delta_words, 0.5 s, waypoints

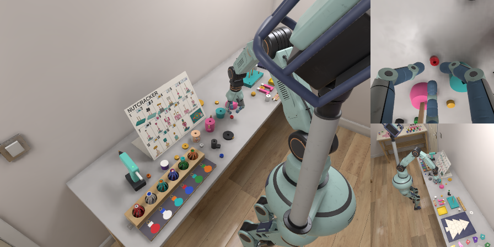R 220 912 1026, 0 100 0, -93 0 36, 31, tips 0 -24 147, 20 11 147, -21 12 147. Base. Camera 970, -4 70 71, 100 6 0

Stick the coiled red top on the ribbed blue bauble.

R left 4 down 39 near 4 ccw 1 close 1t500499500i501500500m500499500 B500500500
